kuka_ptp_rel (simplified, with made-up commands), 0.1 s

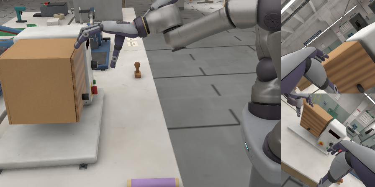R joints -33 9 93 -33 55 28, 482 -138 1168, 0 0 -100, 98 22 0, 106, tips 16 -12 136, 28 115 137, 5 116 138, -18 116 134. L joints -16 19 105 -119 38 113, 655 195 1171, 58 13 -80, -78 -18 -60, 106, tips 17 12 136, 28 -115 137, 6 -116 138, -18 -116 134. Camera 370 1065 1451, 15 -89 -42, -99 -15 -3

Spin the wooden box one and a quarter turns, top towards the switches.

R: PTP_REL {A1 -0.03, A2 -0.05, A3 0.05, A4 -0.02, A5 0.00, A6 0.04}
L: PTP_REL {A1 0.84, A2 1.60, A3 -2.13, A4 -0.23, A5 -0.88, A6 -0.23}
